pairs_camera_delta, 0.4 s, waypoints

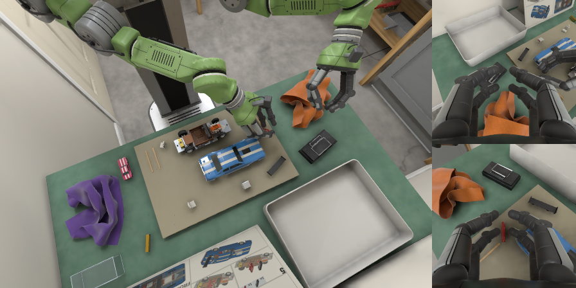R 155 -49 630, 68 42 60, -28 90 -33, 14, tips 18 -15 146, 18 15 146, -18 15 147, -18 -15 146. L 291 -104 555, -12 92 38, -98 -17 10, 16, tips 18 16 147, 18 -16 146, -18 -16 146, -18 16 146. Base. Camera 643, -3 -35 -94

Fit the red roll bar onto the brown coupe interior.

R: position x=+0 y=+0 z=+0 grip=-11 thumb thumb_x=+0 thumb_y=+6 thumb_z=+0 index index_x=+0 index_y=-5 index_z=+0 middle middle_x=+0 middle_y=-6 middle_z=+0 ring ring_x=+0 ring_y=+5 ring_z=+0 | L: position x=+0 y=+0 z=+0 grip=-1 index index_x=+0 index_y=+0 index_z=+0 middle middle_x=+0 middle_y=+0 middle_z=+0 ring ring_x=+0 ring_y=+0 ring_z=+0 | base forward=+0 left=+0 turn_left=+0.0
